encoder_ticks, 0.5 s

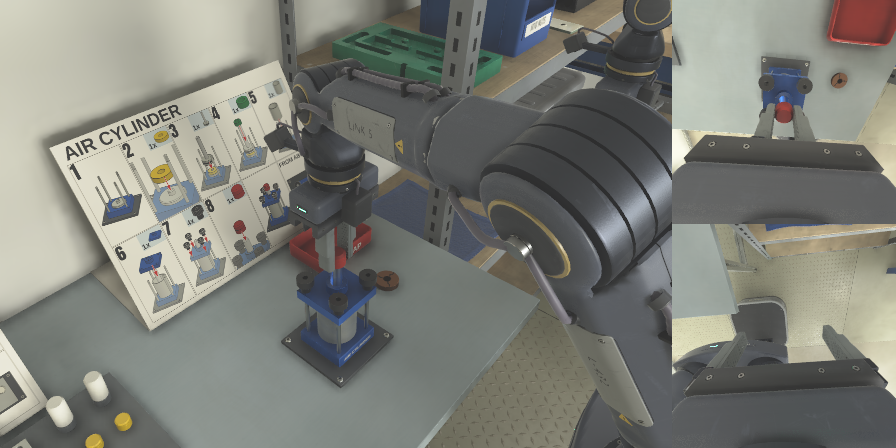R joints -33 -5 -20 110 -21 80 18, 329 -235 207, 0 0 -100, 0 -100 0, 110. L joints -4 27 9 82 -24 77 19, 501 194 173, 0 0 -100, 0 -100 0, 25. Torso joints 424. Base. Camera 141 588 650, 53 -58 -62, -74 -67 -1
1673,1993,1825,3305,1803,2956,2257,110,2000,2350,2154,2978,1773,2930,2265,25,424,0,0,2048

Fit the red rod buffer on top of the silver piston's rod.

1674,1993,1825,3305,1804,2955,2257,110,2005,2357,2149,2999,1770,2902,2268,40,424,0,0,2048
